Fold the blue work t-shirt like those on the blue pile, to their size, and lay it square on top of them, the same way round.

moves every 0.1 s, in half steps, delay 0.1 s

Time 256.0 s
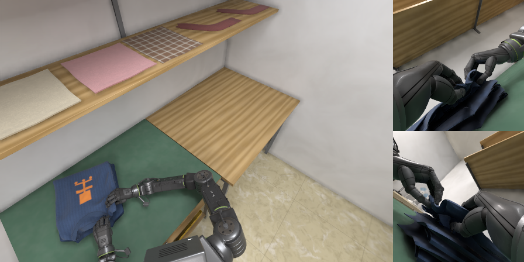C549 R401729333420545460459411481005t513531604i518549606m504547606r489543603l477543592e515711353 L403730317468549581519587454000t514463602i518451605m503453604r490456602l477454592e381705210

hold
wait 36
R501496499t501512496i500492497m500496498r501500500l499502500
Rt500503499i500498499m500501499r500505500l500504500
R501494499t499499500i500501499m500503499r500507500l499508500
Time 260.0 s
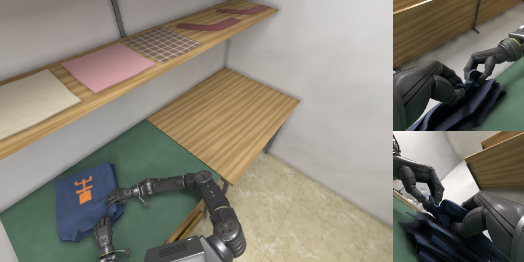C549 R401730333420545460460411480005t513530604i518549606m504548606r489544603l477544592e515711353 L403730317468549581518587454000t514463602i518451605m503453604r490456602l477454592e381706211

R500494500501500499500t499493500i500506499m500507499r500512500l500510500
R499492499t499496501i500503500m500503500r500505499l499507500
R499492499t499491500i500507500m500507500r500507500l499509500
R500492497501500499500t500497500i500503500m500503500r500502500l500505500
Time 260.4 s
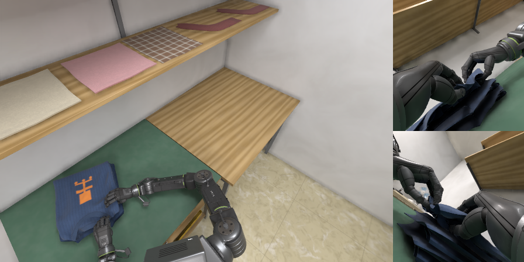C549 R401729333420546460459411479015t512525605i518553605m504553605r489553602l476553592e515711354 L403730317468549581518587454000t514463602i518451605m503453604r490456602l477454592e381706211

R500492497t500494500i500506500m500506500r500506500l501507500
R501492499t500499500i500502500m500502500r500502500l501503500
R507492501501500499500t500495500i500505500m500505500r500506500l501505500
R516494504t500498500i500502500m500502500r500502500l500502500
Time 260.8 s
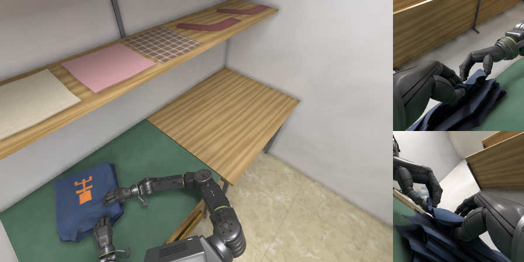C549 R400728333421547461458412479025t512521605i518558605m504558605r489558602l477560592e515710354 L403730317468549581518587454000t514463602i518451605m503453604r490456602l477454592e381706211

R521494506501500496500t500495500i500504500m500504500r500505500l500505500
R523494508t500498500i500502500m500502500r500502500l500502500
R523494508t500495500i500504500m500504500r500504500l500504500
R523494508501500499500t500498500i500502500m500502500r500502500l500502500
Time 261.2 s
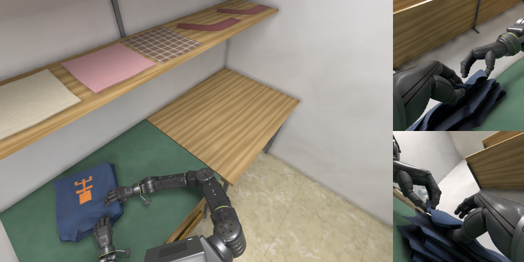C549 R403727334422548461457412479033t512517605i518562605m503562605r489563602l477564592e517709355 L403730317468549581518587454000t514463602i518451605m503453604r490456602l477454592e381706211

R523494508503500497500t501496500i500504500m500504500r500504500l500504500
R524494509i500502500m500502500r500502500l500502500
R529494510501500496500t500496500i500504500m500504500r500504500l500504500
R532492513t500498500i500502500m500502500r500502500l500502500
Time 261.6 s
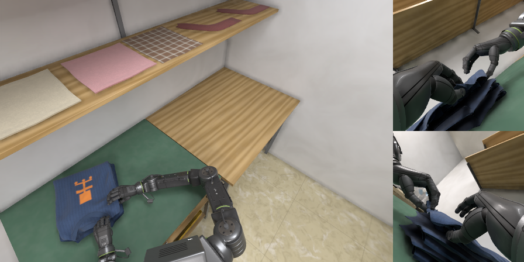C549 R406727336422550462455413478040t513513605i518566605m503566605r489566602l477568592e521707357 L403730317468549581518587454000t514463602i518451605m503453604r490456602l477454592e381706211

R535492513501500496500t500497500i500503500m500503500r500503500l500503500
R536492514
R537494513503500497500t500497500i500503500m500503500r501503500l500503500
R537492513503500494500
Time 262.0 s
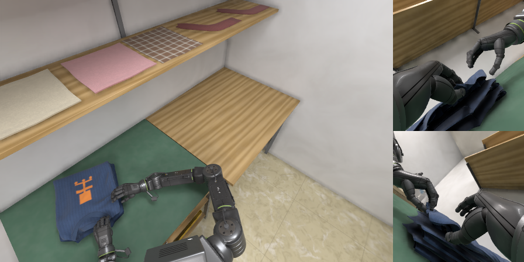C549 R412726338423552462454414477046t513510605i518569605m503569605r489569602l477571592e525705358 L403730317468549581518587454000t514463602i518451605m503453604r490456602l477454592e381706211

R533482509504504490500t500497500i500502500m500502500r500503500l500502500
R528470504506510484500i500502500m500502500
R523462502509514478500t500498500l500501500
R521458501510516474500t500498500i500502500m500502500r500502500l501502500
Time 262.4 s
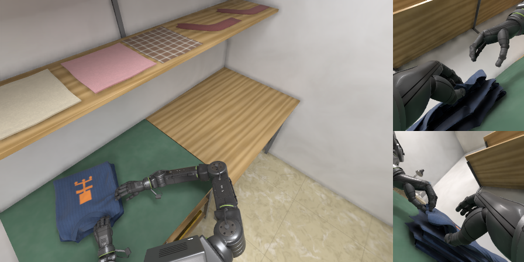C549 R417723340425557466448418477051t513507605i518571605m503571605r489572602l476574592e531701360 L403730317468549581518587454000t514463602i518451605m503453604r490456602l477454592e381706211

R521456498510516474500
R518456498510516474500
R513458495509518473500l500501500
R505460494507520471500
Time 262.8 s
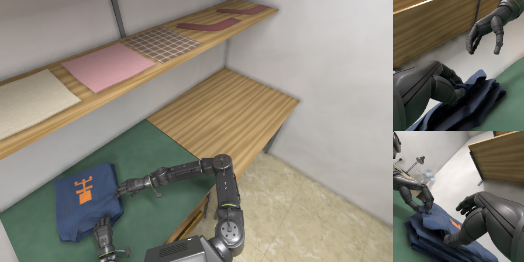C549 R420717340431569476435427478054t512506605i518573605m503573605r489574602l478574592e536690363 L403730317468549581518587454000t514463602i518451605m503453604r490456602l477454592e381706211

R501460493504520472500
R500460492504520472500
R498460490506520470500
R498462490506522470500
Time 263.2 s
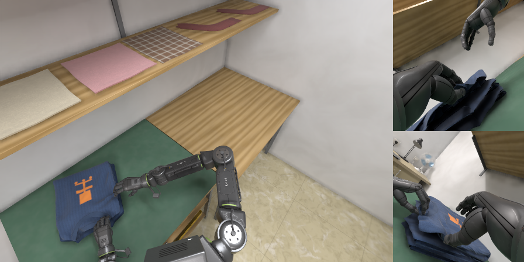C549 R420711339440579485423439483055t512506605i518573605m503573605r489574602l477575592e535675364 L403730317468549581518587454000t514463602i518451605m503453604r490456602l477454592e381706211

R497462492506522470500
R498462493506522470500
R498462493506522470500
R498464493506520470500
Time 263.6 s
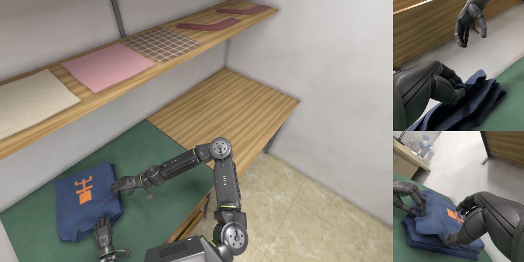C549 R420706338452588493413452491055t512506605i518573605m503573605r489574602l477575592e530657362 L403730317468549581518587454000t514463602i518451605m503453604r490456602l477454592e381706211

R500472494503516479500
R501482499504510487500
R503492500
hold
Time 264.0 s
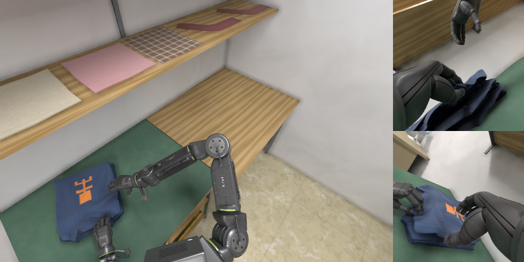C549 R420702338462593499407462498055t512506605i518573605m503573605r489574602l477575592e524641355 L403730317468549581518587454000t514463602i518451605m503453604r490456602l477454592e381706211

hold
hold
L504498498499502499500
L507500498497502497500
L508500500494502497500
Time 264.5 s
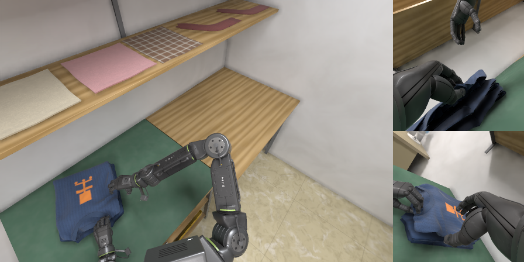C549 R420702338463593499407463498055t512506605i518573605m503573605r489574602l477575592e524640355 L403730317468550581518587454000t514463602i518451605m503453604r490456602l477454592e381706211

L508500500
L510500501496500499500
L511500500496500499500
L507498501t500497499i499505499m500501500r500498500l500499500
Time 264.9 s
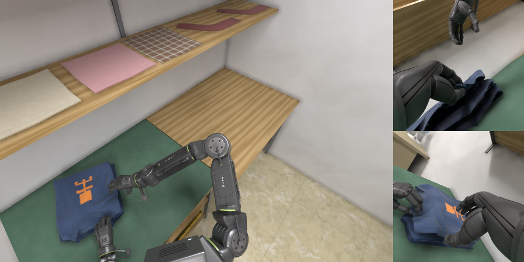C549 R420702338463593499407463498055t512506605i518573605m503573605r489574602l477575592e524640355 L404731317469552580519585451000t514463602i518451605m503453604r490456602l477454592e381705211

L504494501t499505501i499500500m500497501r500494500l500495500
L503492503t499511502i500497501m500494501r500492500
L502490504m500496501r500494500l500495500
L500492503t500510501i500494500m500494500r500493500l500494500
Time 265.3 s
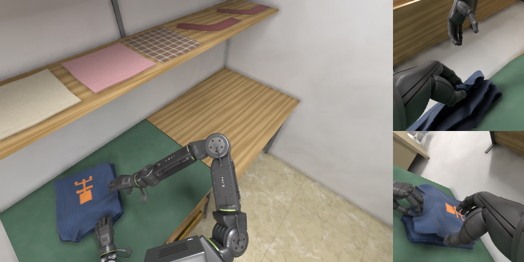C549 R420702338463593499407463498055t512506605i518573605m503573605r489574602l477575592e524640355 L405730317470553579519585450007t513469604i518450605m503449605r490450602l477450592e381705211

L500492503t500504501i500498500m500498500r500497500
Lt500506500i500495500m500495500r500494500l500493500
L500492500t500502500i500498500m500498500r500498500l500496500
L505492494t500504500i500495500m500496500r500496500l500495500
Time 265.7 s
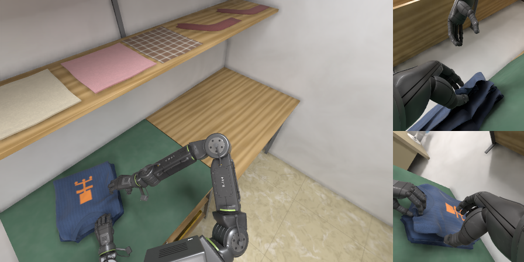C549 R420702338463593499407463498055t512506605i518573605m503573605r489574602l477575592e524640355 L404729318470553579519585450020t513477605i518445605m503445605r490444602l477443592e381705212

L508494488499500499500t500501500i500498500m500498500r500499500l500498500e496490496
L511494483496500499500t500504500i500496500m500496500r500496500l500496500
L512496481496500499500t500502500i500498500m500498500r500498500l500498500
L512496478496500499500t500504500i500497500m500497500r500497500l500497500
